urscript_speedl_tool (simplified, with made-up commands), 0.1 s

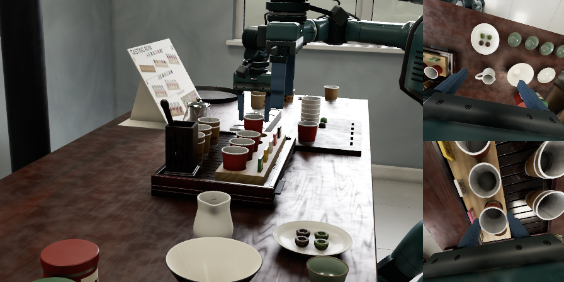R 122 339 1440, 1 100 0, -97 1 25, 58. L 123 175 911, 0 100 0, -26 0 -97, 110. Base. Camera 476, 1 27 96, 100 -2 0

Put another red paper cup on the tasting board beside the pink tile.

right: speedl(in_tool([0.000, 0.000, 0.000, 0.00, 0.00, 0.00]), a=5)
right: rq_move(124)
left: speedl(in_tool([0.000, 0.000, 0.000, 0.00, 0.00, 0.00]), a=5)
left: rq_move(0)
set_base([0.000, 0.000, 0.00])
